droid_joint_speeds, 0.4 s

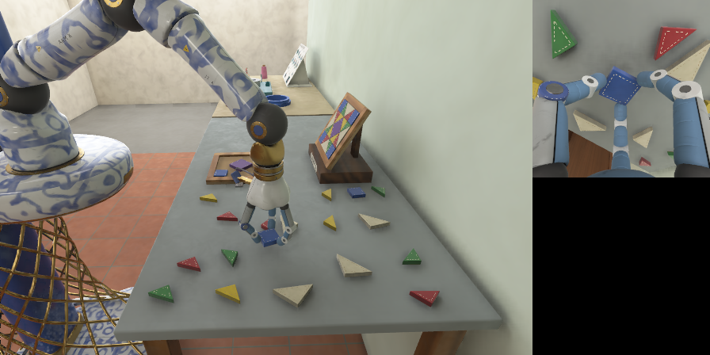R joints 6 56 -15 79 17 46 -47, 599 -144 49, 1 0 -100, 93 36 1, 43, tips 0 -29 146, 27 14 147, -26 14 147. Torso joints 579. Base. Camera 592 -646 470, 0 87 -49, 100 -1 -1

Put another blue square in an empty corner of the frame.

[-0.35, -0.32, 0.13, 0.55, -0.16, -0.25, -0.11, 0.80, 0.000, 0.000, 0.000, 0.000, 0.000, 0.000, 0.000, 0.000, 0.000, 0.000, 0.000, 0.000, 0.000]
